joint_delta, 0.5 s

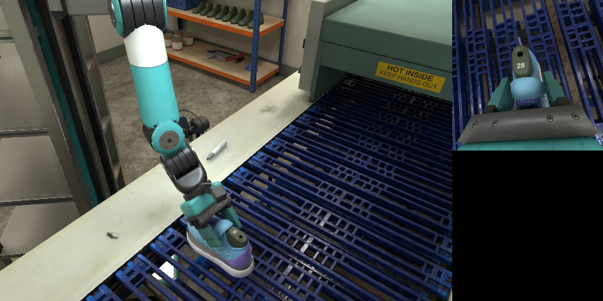R joints 71 95 75 -18 -31 -26, 481 -599 79, 46 -52 -72, -75 -66 0, 57. Torso joints 930. Camera 426 -1088 688, 10 79 -61, 99 -12 1

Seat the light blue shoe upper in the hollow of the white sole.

R499517472498505501481
